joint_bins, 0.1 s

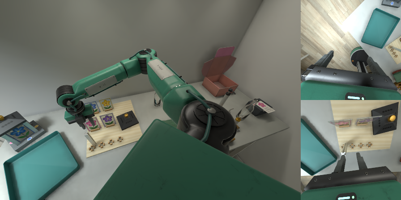R joints 89 40 -98 107 -93 82 99, 553 -162 210, -1 0 -100, -53 -85 1, 36. L joints 125 56 -111 92 109 -98 34, 591 385 462, 0 0 -100, 0 -100 0, 110. Torso joints 726. Base. Head -57 44. Camera 101 -67 720, 39 -60 -70, -84 -55 0

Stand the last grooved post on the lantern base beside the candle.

126 122 128 123 127 127 136 83 128 128 128 128 128 128 128 255 128 128 128 128 128 128
